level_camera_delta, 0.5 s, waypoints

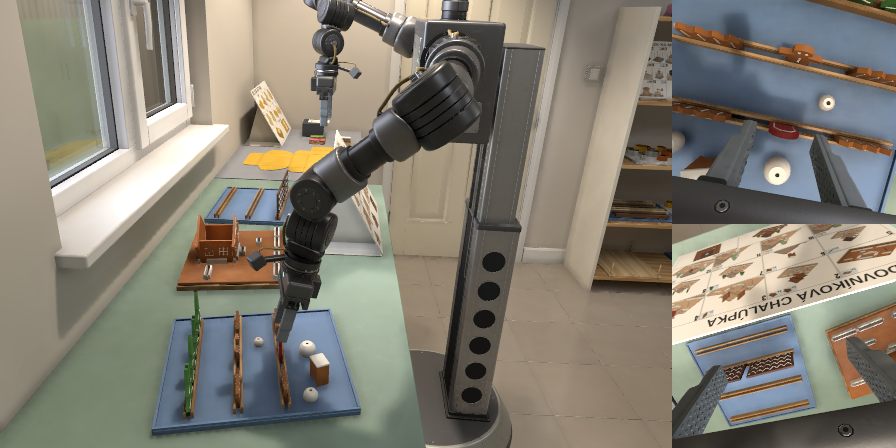R -19 291 1514, 0 100 0, -8 0 -100, 110. L -84 552 827, -26 97 -5, -17 0 99, 51. Base. Camera 636, 1 38 92, 100 -3 0

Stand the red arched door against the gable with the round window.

R499500500 L501537502500500500500 B500500500
